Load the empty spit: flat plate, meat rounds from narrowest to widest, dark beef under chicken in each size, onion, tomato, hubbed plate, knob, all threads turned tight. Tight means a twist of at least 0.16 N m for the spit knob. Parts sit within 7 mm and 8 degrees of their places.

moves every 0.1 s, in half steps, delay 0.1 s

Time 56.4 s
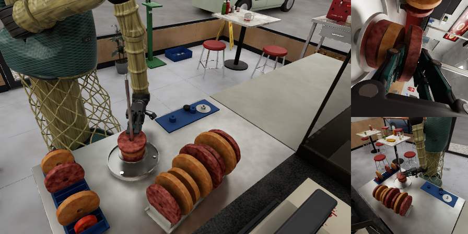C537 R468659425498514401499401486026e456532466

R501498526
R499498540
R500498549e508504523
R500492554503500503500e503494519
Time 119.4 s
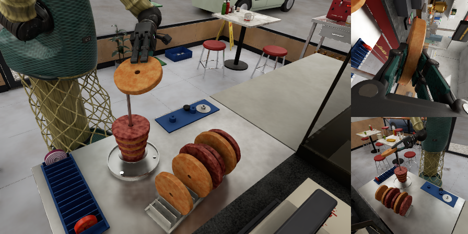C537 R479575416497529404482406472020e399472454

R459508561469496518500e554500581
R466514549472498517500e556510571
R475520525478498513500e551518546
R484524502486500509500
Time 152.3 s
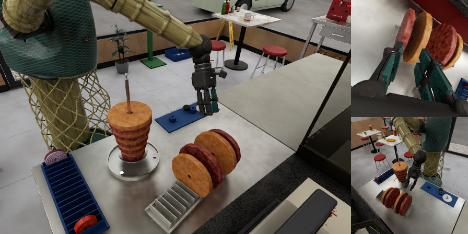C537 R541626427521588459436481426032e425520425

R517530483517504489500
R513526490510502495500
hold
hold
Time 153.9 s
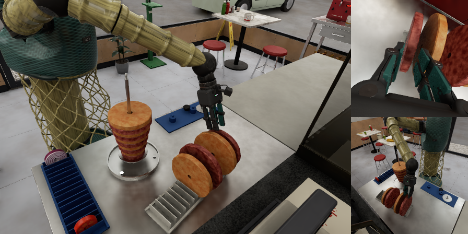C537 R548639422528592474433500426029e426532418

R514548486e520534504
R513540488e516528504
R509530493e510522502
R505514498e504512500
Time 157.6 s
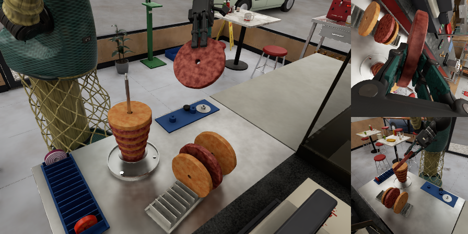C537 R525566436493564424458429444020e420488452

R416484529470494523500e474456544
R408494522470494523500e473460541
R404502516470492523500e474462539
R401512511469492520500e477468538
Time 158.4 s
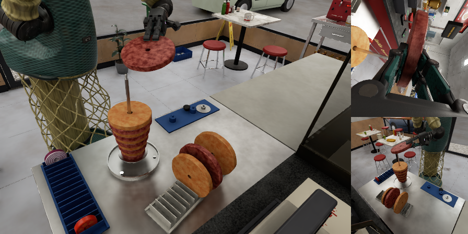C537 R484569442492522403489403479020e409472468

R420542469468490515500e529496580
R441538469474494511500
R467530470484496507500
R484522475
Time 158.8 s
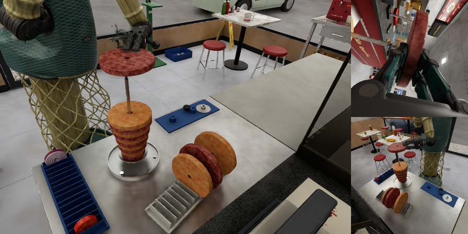C537 R470577436497503400499400497020e413471480

R492508486
hold
hold
hold
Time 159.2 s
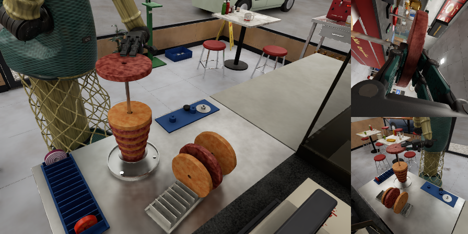C537 R468580433498501400500400499020e415473479

R498500499496500500500
R498502499
R501512503
R502524501
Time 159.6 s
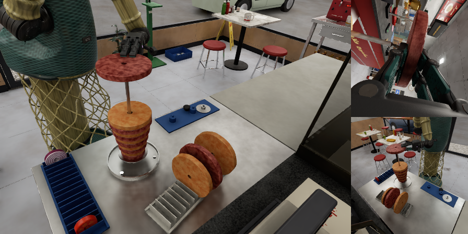C537 R468581433498501400500400499020e415473479

R501534498e529524492
R500538500
R497542501
R499550502e542536493
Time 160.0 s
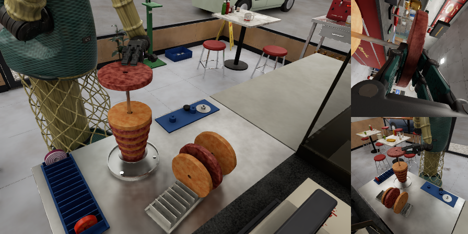C537 R468588433498501400500400499020e421478478

R499574502502500501500e550550481
R500594496509500499500e551560473
R499594497511500500500e547558473
R499584502513500501500e537552471
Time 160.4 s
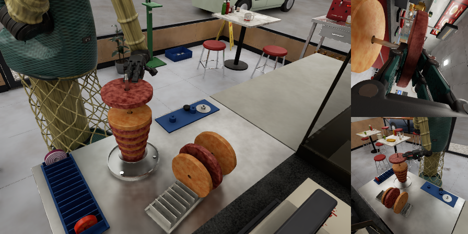C537 R468606433498504400500400496020e432489475

R499560502509500499500
R498538499
R500516500500500500500
hold
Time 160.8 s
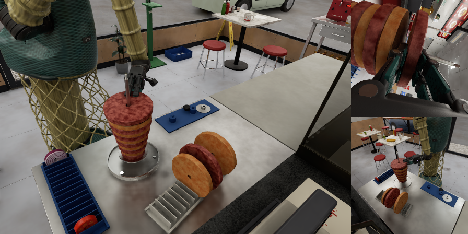C537 R468619433498511401500401489020e438498471

hold
R497496501
R497498501500500500510
R500498500500500500506
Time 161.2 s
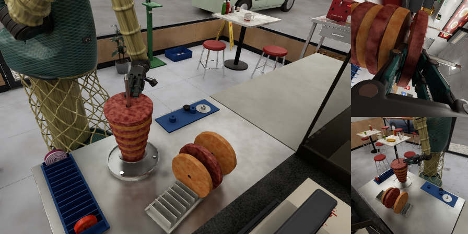C537 R468619433498512401500401488020e438498470

R500498500497500501500
hold
R501500503
R500500517
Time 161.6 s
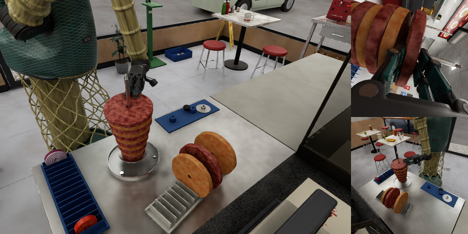C537 R468619433498512401500401488026e438498470

R500500534e509504514
R501498548e510504519
R503496553500502500500e508500524
R512482552506502496500e493484517
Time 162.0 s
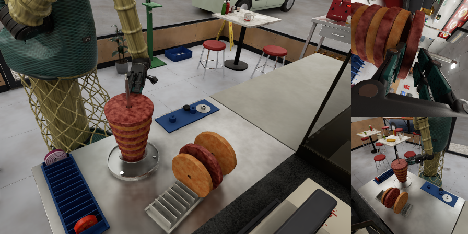C537 R468619440498511401500401489026e440498473

R523470545514504492503e476470501
R537470525521508489500e463466475
R552476505527508485500e456472453
R561482487531510482500e456480438
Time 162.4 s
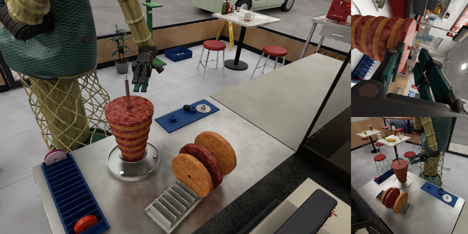C537 R475613448496524403493403477029e435493473

R564486478533510483500e460490431
R569490467531508482500e464500426
R569496456531508482500e466508422
R565502444531508482503e467516420
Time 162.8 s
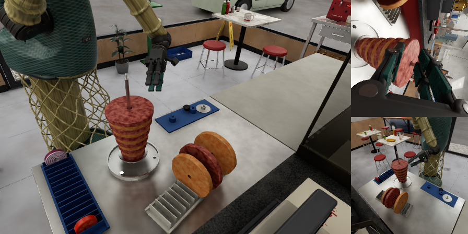C537 R487611444493544410479412458029e427491459

R564504435531508480500e466522418
R559510431531508480500e466530418
R554512429530508479500e464534417
R547516424530508479500e462538416
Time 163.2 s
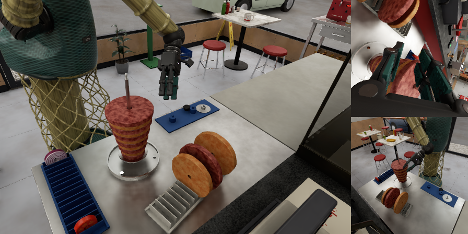C537 R503612428495567426463430439032e420496441

R539520421530508479500e461540418
R534522419530508479500e458546419
R531524422530508479500
R523528425530508479500
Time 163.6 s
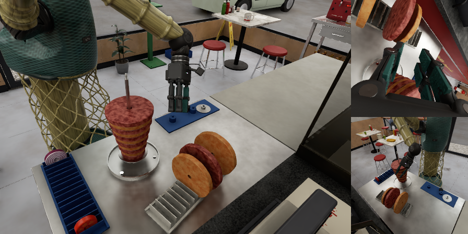C537 R511616413501580441451449430032e412505424

R518528427530508479500
R514530432530508477500e450556429
R510532437530510477500e448560430
R504536446530508479500e452558441
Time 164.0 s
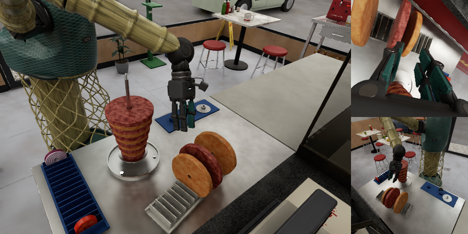C537 R516622396512592463438477425032e402516409

R505536455525508480500e458554449
R504536467518506486500e471546463
R504532480512502492500e485536477
R503522493506500496500
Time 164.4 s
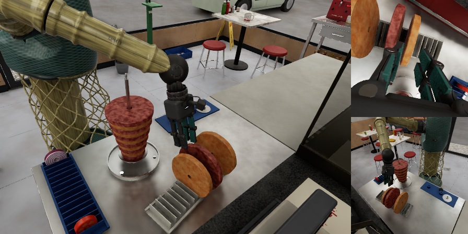C537 R517629387521595477433497426032e394527398

hold
hold
hold
hold
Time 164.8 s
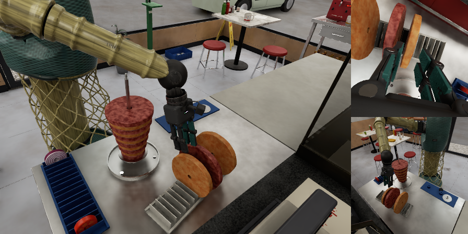C537 R517632386523595480433500426032e394530396

hold
R503512499500500500497
R505526498
R508540495
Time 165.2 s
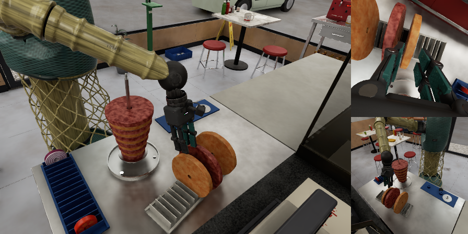C537 R517633386523595480433500426030e394531396

R512548492
R513552490e524532499
R513550490e522534498
R509542493e517526500
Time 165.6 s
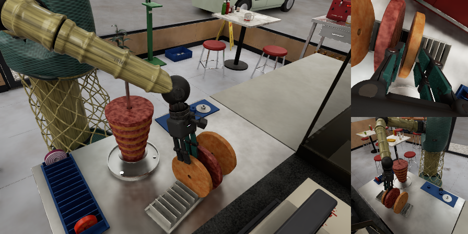C537 R520645384522595480433500426029e399536397

R506530496e513518501
R503514499
hold
hold
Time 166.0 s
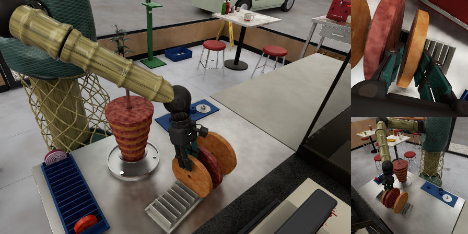C537 R521650382522595480433500426029e402540397

R500498500498500499485
hold
hold
hold
hold
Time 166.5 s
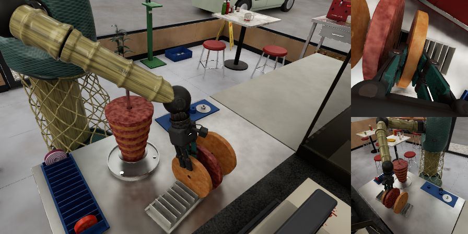C537 R521651382523595479433500426020e402540397

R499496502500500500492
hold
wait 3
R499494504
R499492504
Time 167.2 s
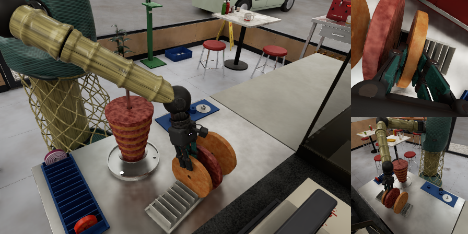C537 R521651382523595479433500426020e402540397

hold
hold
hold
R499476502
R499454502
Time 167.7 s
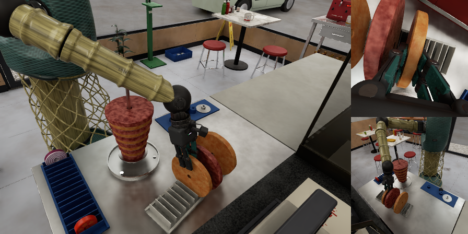C537 R521650382522595479433500426020e402540397

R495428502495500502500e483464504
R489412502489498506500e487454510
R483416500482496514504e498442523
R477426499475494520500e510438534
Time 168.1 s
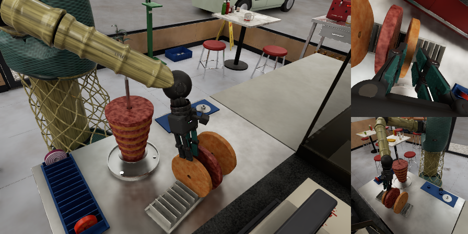C537 R520639383522595477433497426021e398532398

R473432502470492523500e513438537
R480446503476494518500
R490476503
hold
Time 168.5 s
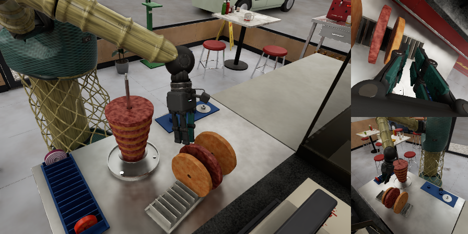C537 R515621383510591459439473425015e400520405

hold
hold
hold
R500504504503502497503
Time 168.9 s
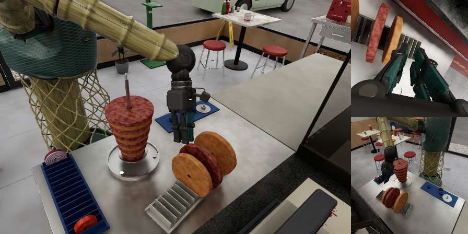C537 R515621382509590458440472425015e400519405

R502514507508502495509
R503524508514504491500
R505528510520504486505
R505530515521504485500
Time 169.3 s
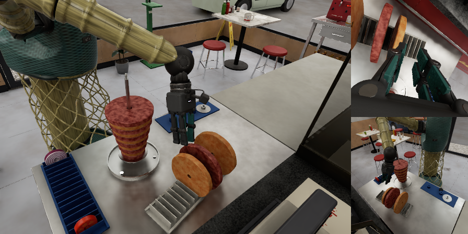C537 R515624384512592464437479425024e399522403

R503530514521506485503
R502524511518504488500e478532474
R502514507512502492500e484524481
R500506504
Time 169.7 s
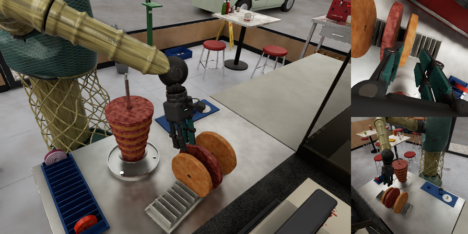C537 R516631386521595477433497426032e394528397

R500502504
hold
hold
hold
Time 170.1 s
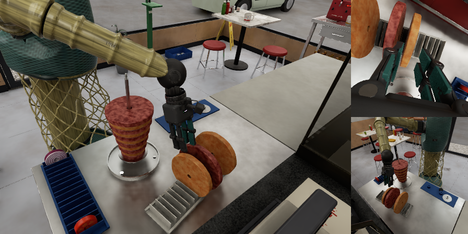C537 R516632387522595479433500426032e393529396

hold
R500500500
R500502500
hold
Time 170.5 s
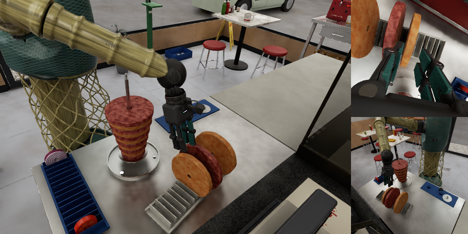C537 R516632386522595480433500426032e393529396

hold
hold
R506510500500500500497
R511524498
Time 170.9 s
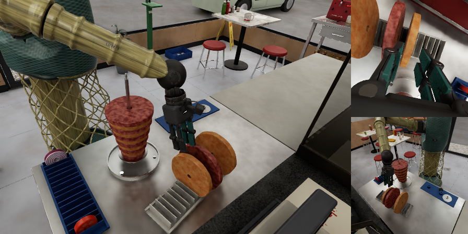C537 R516632386522595480433500426032e393529396

R513540494
R512548492e518528498
R512552492e520534497
R513548490e520530499
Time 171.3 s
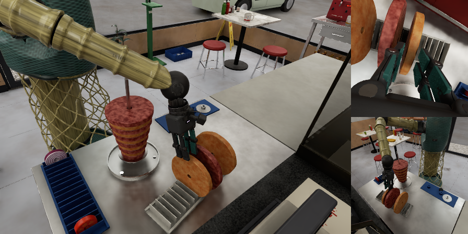C537 R519642385522595480433500426029e397534397

R512540492
R508530495
R503514499
hold
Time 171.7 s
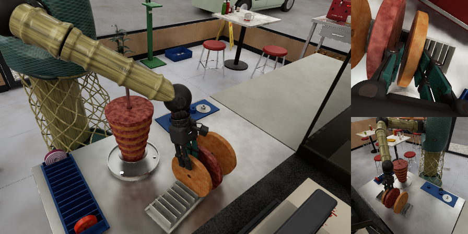C537 R521650383522595480433500426029e402539397

hold
hold
R500500500500500500485
hold
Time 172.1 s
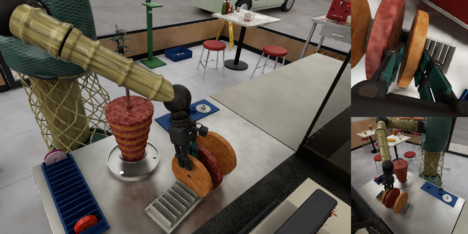C537 R521650383522595480433500426029e402540397

hold
hold
hold
R501496503500500500492
hold
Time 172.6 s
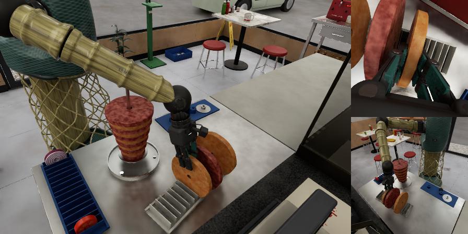C537 R521651383522595480433500426020e402540397

R499496502
hold
hold
R499494502
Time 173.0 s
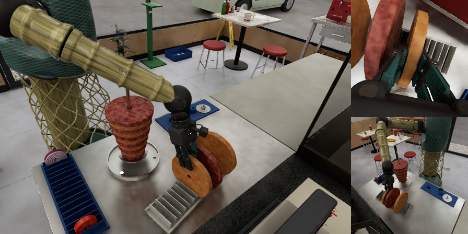C537 R521651383522595480433500426020e402540397

R499492502
hold
hold
hold
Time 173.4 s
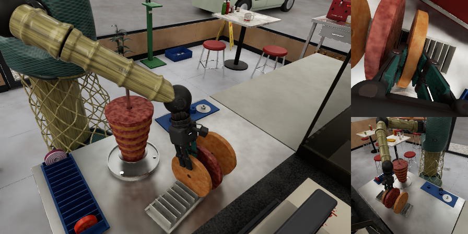C537 R521650383522596480433500426020e402540397

R501476503
R499452504
R496422505496500500500e481464503
R492402505492500505500e483452511
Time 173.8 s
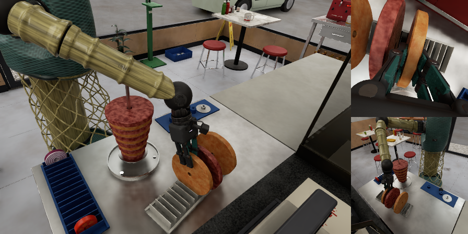C537 R521646383522596480433500426020e401537397

R487396506484498513500e495438524
R482398508476496518500e506428534
R477408510470494521500e512428541
R472416511470494523500e512432546
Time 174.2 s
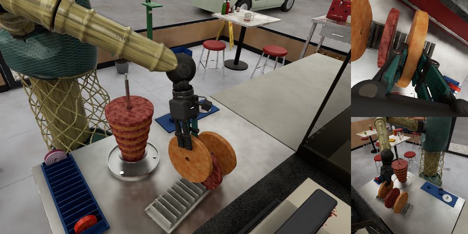C537 R518625383514594470435485426020e399525402

R467422513470494523500e512434547
R464422516470494523500e509434549
R462422521469492524500e506434550
R458424526469492524500e504436551
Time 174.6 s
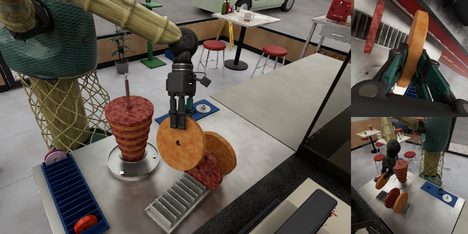C537 R511608386501586449443459429020e401510411

R453426531470492523500e501436552
R452430535470492523500e499438553
R450432541468492522500e499440558
R448436544468492522500e498442561
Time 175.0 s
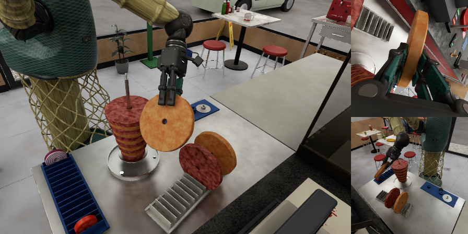C537 R502592392491572431457435438020e400496422

R445440552468492522500e497442563
R443444557468490522500e498444566
R443450564468490522500e502446572
R445458569468490522500e505452575
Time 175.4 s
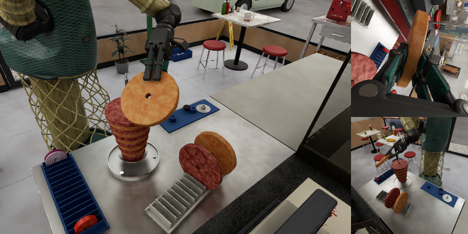C537 R491581401487555417470418451020e398483435

R447468576467490519500e512456580
R447476580467490519500e517462582
R450484579466488517500e527470586
R455496577466488515500e537480585
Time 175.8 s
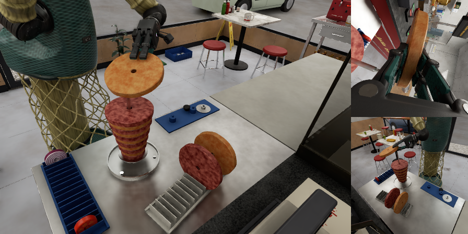C537 R478573419489529405488405473020e400474451

R460510568467488513500e550496582
R467524556468488511500
R478534528478492506500e556512571
R489534500490498503500e543510560
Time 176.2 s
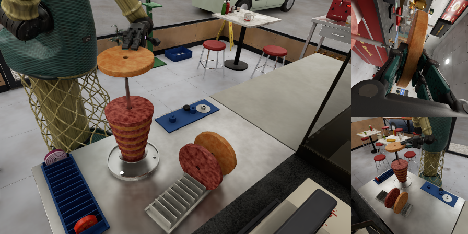C537 R470574432496507400498400493020e409472469

R494518493e525506535
R496504499e509502514
hold
hold
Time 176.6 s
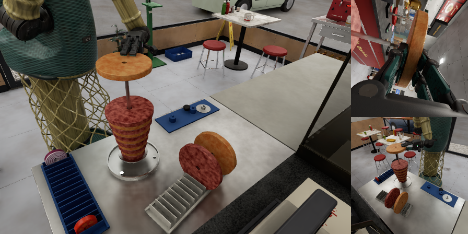C537 R468580433498501400500400499020e414473476

R501510498
R501524496
R503532499e536520529
R501534503496500500500e541518550
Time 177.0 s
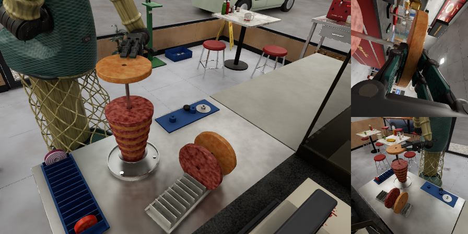C537 R468582433498501400500400499020e417475476

R499534504e537522536
R499540504500500500500e533526509
R498558499507500498500e534532485
R499576497511500500500e537540471
